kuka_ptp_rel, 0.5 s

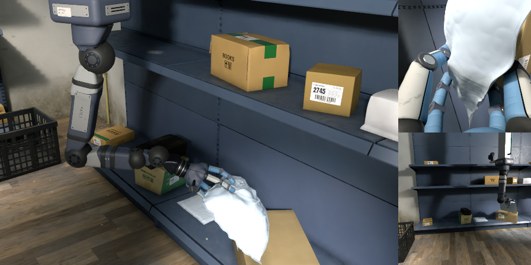R joints 65 -21 119 0 -35 -135, 166 -362 493, 37 -80 -47, 50 59 -63, 72, tips 0 -34 155, 37 25 151, 10 54 154, -37 -3 154. Torso joints 12. Base. Camera -985 -876 1217, 82 44 -38, 47 -88 1

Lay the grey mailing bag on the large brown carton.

PTP_REL {A1 -0.12, A2 -0.15, A3 0.08, A4 0.12, A5 0.04, A6 -0.01}
GRIP(57.0)
SET_ring({ring_x 1.3, ring_y 0.8, ring_z -0.4})
SET_base({forward 1.2, left -19.2, turn_left 1.49})
